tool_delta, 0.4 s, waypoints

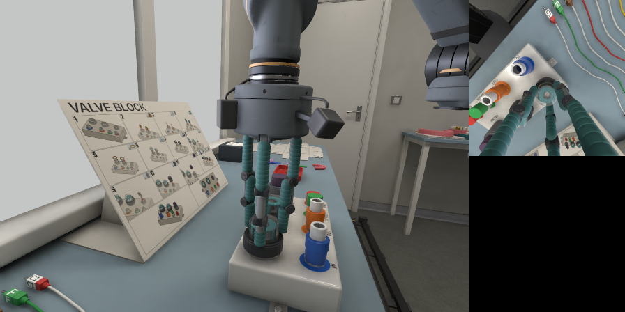R 50 176 314, 1 100 1, -30 1 -95, 43. Camera 269, 1 22 97, 100 -3 0

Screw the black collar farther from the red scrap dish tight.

R500500500499500500525
